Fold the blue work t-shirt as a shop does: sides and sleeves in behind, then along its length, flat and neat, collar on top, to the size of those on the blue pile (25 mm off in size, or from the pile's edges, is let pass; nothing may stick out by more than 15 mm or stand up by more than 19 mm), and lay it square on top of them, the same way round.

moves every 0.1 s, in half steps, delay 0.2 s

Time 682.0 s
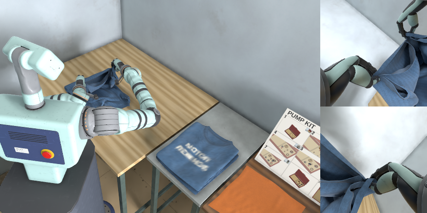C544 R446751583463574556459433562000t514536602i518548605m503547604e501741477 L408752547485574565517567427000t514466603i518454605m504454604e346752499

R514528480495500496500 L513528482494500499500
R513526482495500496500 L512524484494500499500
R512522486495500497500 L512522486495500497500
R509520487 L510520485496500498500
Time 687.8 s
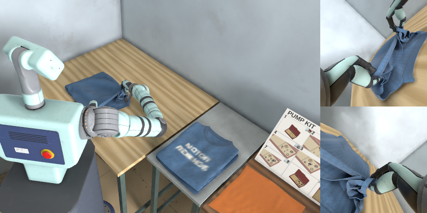C544 R459778569474588540452452573000t514536602i518548605m503547604e507743466 L423783531489589544521546413000t514466603i518454605m504454604e358760486

R479468505505500503500
R478468505505498503500
R475466506504496502500
R470466503504496502500
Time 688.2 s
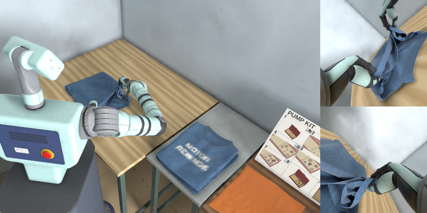C544 R456771570472586543453449572000t514536602i518548605m503547604e506743468 L423783531489589544521545413000t514466603i518454605m504454604e358760486

R464468500504496502500
R467472495502496501500
R470478492502496501500
R477486489502496501500
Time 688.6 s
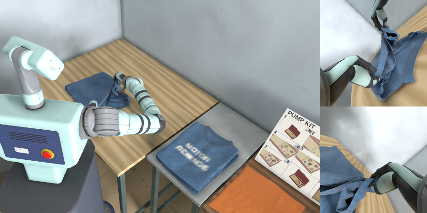C544 R449765571470585544451447569000t514536602i518548605m503547604e505742470 L423783531489589544521545413000t514466603i518454605m504454604e358760486

R481494484500496500500
R485500481500496500500
R486504480500496500500
R487506480498496499500
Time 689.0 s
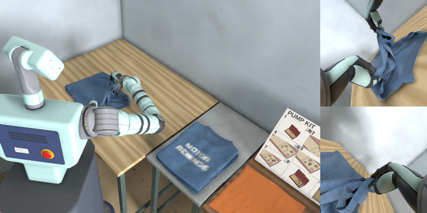C544 R445763569468584543449446567000t514536602i518548605m503547604e505743470 L423783531489589544521545413000t514466603i518454605m504454604e358760486

R488504483
R493502488
R495500491
hold
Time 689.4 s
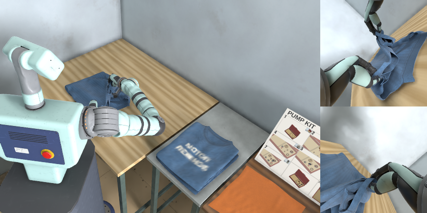C544 R442765565468585542448447567000t514536602i518548605m503547604e505744469 L423783531489589544521545413000t514466603i518454605m504454604e358760486

R496498498500498500500
hold
hold
R497496496
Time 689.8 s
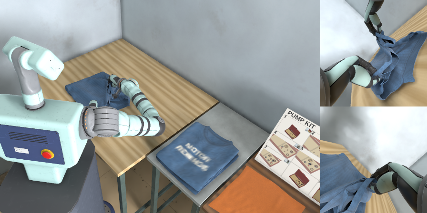C544 R442765565467585542447447566000t514536602i518548605m503547604e505744468 L423783531489589544521545413000t514466603i518454605m504454604e358760486

R498498495
R498502495
R498504495498500499500
R499506493
R502506492499500497500
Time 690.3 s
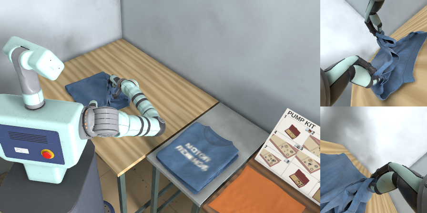C544 R442766564467585542447447566000t514536602i518548605m503547604e505744468 L423783531489589544521545413000t514466603i518454605m504454604e358760486

R502508492
R502512492498500499500
R503514490
R504514491498500499500
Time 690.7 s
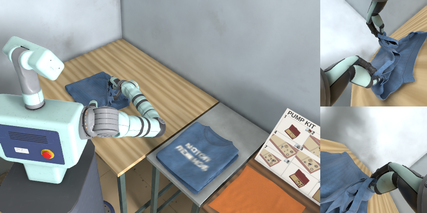C544 R443769563468586541447448567000t514536602i518548605m503547604e506745466 L423783531489589544521545413000t514466603i518454605m504454604e358760486

R504516491499500497500
R506518492497500496500
R508518493496502498500
R510520494496504498500
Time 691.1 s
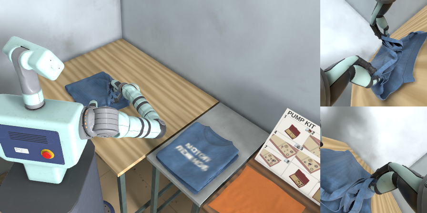C544 R444773561469586540446450568000t514536602i518548605m503547604e506745465 L423783531489589544521545413000t514466603i518454605m504454604e358760486

R512520495497504496500
R513518495497504496500
R514514498497504496500
R515510501498506499500
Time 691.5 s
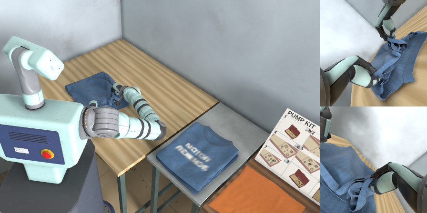C544 R447778560471588538447452570000t514536602i518548605m503547604e506746463 L423783531489589544521545413000t514466603i518454605m504454604e358760486

R518506504498506499500
R522502511499506497500
R521502512
R519500512498504499500
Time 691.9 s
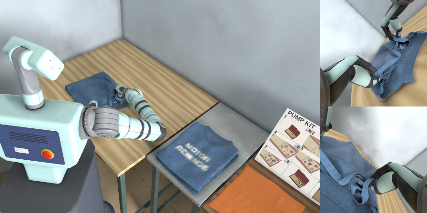C544 R452781561474589538449454573000t514536602i518548605m503547604e507746463 L423783531489589544521545413000t514466603i518454605m504454604e358760486

R516498512
R514498512
R513498511
R513498511
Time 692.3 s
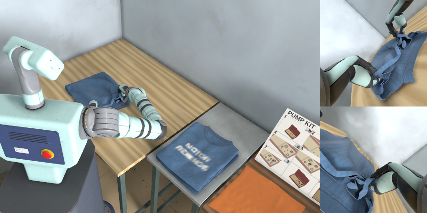C544 R456782564475589537451455575000t514536602i518548605m503547604e507744465 L423783531489589544521545413000t514466603i518454605m504454604e358760486

R512498508
R508496506
R506496505
R503496504
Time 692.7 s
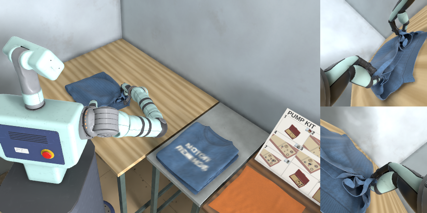C544 R459782567475589537451455575000t514536602i518548605m503547604e507743466 L423783531489589544521545413000t514466603i518454605m504454604e358760486

R501496503
R501496503
hold
hold
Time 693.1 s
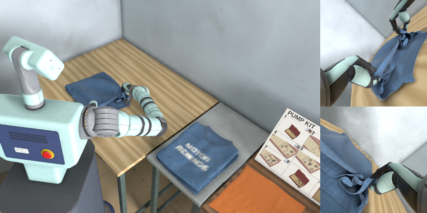C544 R461782568475589537451455575000t514536602i518548605m503547604e507743467 L423783531489589544521545413000t514466603i518454605m504454604e358760486

hold
R501498494502500501500t501511496i499489496m501496499 L499498493t501486494i499511495m500503499
R503500490t500503499i499495498m501500500 L499498488t500494498i499505498m499500500
R502500492498500499500t499492502i500504500m500506501 L501498489498500499500t499506501i500495500m500493501
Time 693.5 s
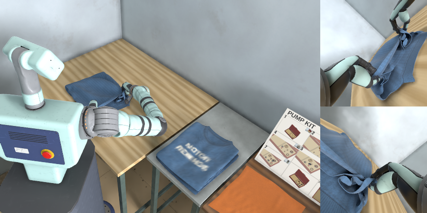C544 R461782568475589538451455575000t514536602i518548605m503547604e507743467 L423783531489589544521545413000t514466603i518454605m504454604e358760486

R501498494496500498500t499491502i500503500m500504501 L500500491496500498500t499506501m500495501e501496507
R504496493495500496500t499486502i500508501m500508501 L501498494494500499500t499513501i500490500m500491501e501492512
R504496493494500495500t499493501i500504501m500503501 L502496492490500497500t500506501i500496501m500497501e503494508
R503496490492500494500t500494500i500505500m500505500 L505496489488500496500t500507501i500495501m500495501e506494505
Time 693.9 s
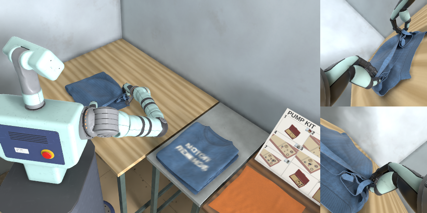C544 R462783567477590536450457575011t513528604i518551605m503552605e508742466 L424783529490590542521543412010t513472604i518449605m503448605e358760486

R506496487488500492500t500499500i500501500m500501500 L507498490488500496500t500503500i500498500e507496504
R509496487487500491500t500497500i500503500m500503500 L508498488487500496500t500503500i500497500m500497500e508496502
R506498487487500491500t500498500 L509498487484500497500t500501500i500499500m500499500e508496502
R506498487485500490500t500497500i500503500m500503500 L509498487482500496500t500502500i500497500m500498500e510494503
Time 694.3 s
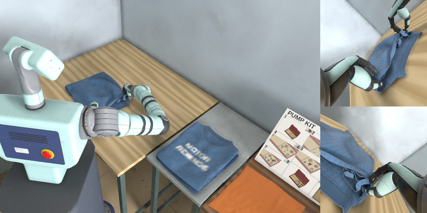C544 R464783565481594530448465578020t513523604i518555605m503556606e510740466 L425784527492594534522535409021t513477605i518444605m503444606e359759487

R509498487485500490500t500498500 L508498488482500496500t500502500m500498500e507494504
R508496488487500491500t500498500i500502500m500502500 L506498487484500497500t500503500m500497500e507494504
R505496489488500492500t500498500 L505498489488500496500t500502500e507496504
R504496493 L503496495493500496500i500499500e505496504
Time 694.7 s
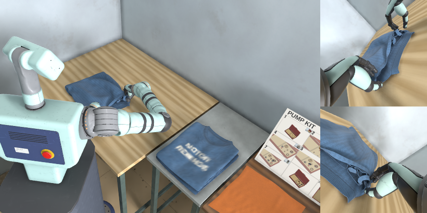C544 R466784562488597519447477581025t512521604i518558606m503559606e511736468 L428784524495598521523522405025t512479605i518442605m503442606e361758487

hold
hold
hold
R496496498498498499500
Ri500501500 L496496498t500501500i500499500m500499500e500494509
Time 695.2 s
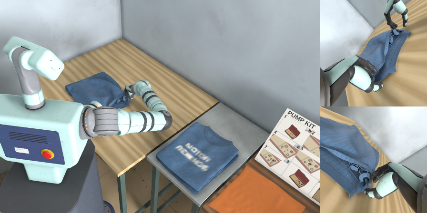C544 R467784561490598515446482582027t512519604i518559606m503559606e512734469 L429784523496599517523517404028t512481605i518440605m503440606e362758487

L496494498e500490513
R496492498498498499500t500499500m500501500 L496492498t500502500i500498500m500498500e501490512
R496488500 L496490498e501492512
R496488500499496497500i500501500 L496490500499500502500t500502500i500498500m500498500e501494512
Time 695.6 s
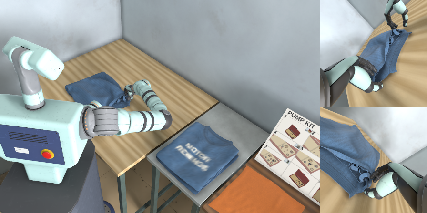C544 R467783561490599514445483582028t512519604i518560606m503560606e512734470 L428783523496599517523517404030t512482604i518439605m503439606e361757489

R494488499497494496500 L496490500t500502500i500498500e499494511
R494484499496494498500t500498500i500501500m500501500 L496490500498500499500t500502500m500498500e497492510
R493484501496494498500i500501500 L493492501t501503500i500498500m500498500e495492511
R493486501497494496500i500502500m500502500 L493492501498500499500e494492513
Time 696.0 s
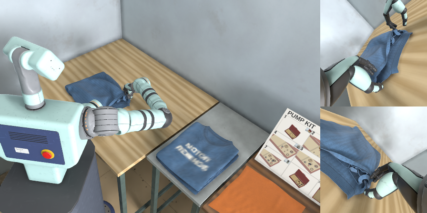C544 R466781561491599511441486580030t512518604i518561606m503561606e512732471 L428782523496599516523516404034t512484604i518437605m503437606e361756491

R490486502497492496500 L492494503t500503500i500497500m500498500e495494511
R489488504495492496500t501498500m500502500 L492496503t500502500i500498500
R487492505495494497500 L492498503498500499500t500503500i500497500m500497500
R486494506495494496500i500501500 L491498505
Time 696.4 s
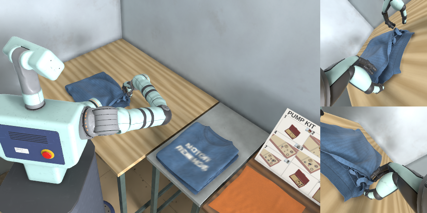C544 R465779562493599509437489577033t512517604i518563606m503562606e511731473 L427781524496599515523516404038t513486604i518435605m503435606e360755492

R484496505495492496500t500499500 L490496506498500499500t500503500i500498500m500497500
R481496506495492496500t500499500i500502500m500502500 L491496505i500498500
R478496509495494496500t500499500 L491496505498500499500t500502500i500498500
R477496511495494496500t500498500i500502500 L491496505t500502500i500498500m500498500
